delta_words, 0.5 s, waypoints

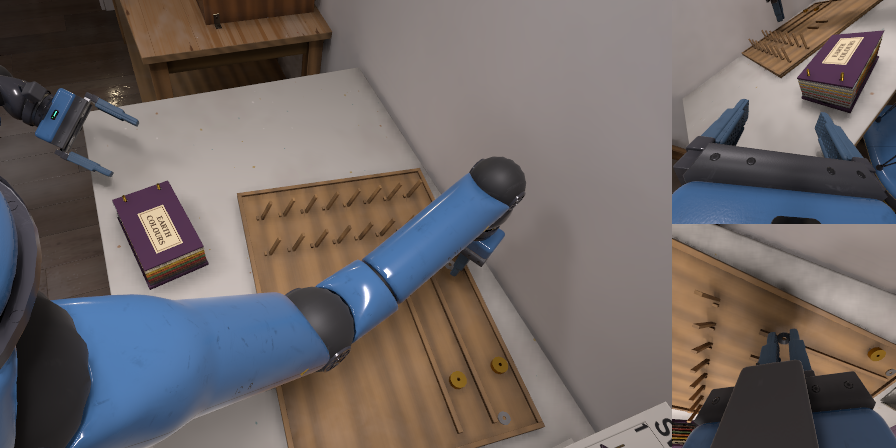R 284 700 433, 4 100 3, 77 -1 -64, 18. L -323 676 625, 91 37 -19, -36 49 -79, 94. Base. Camera 758, 9 81 58, 99 -11 0

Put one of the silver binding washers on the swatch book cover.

R left 78 up 24 away 25 tipaway 2 ccw 30 tipright 3 close 18 L right 0 B500500500
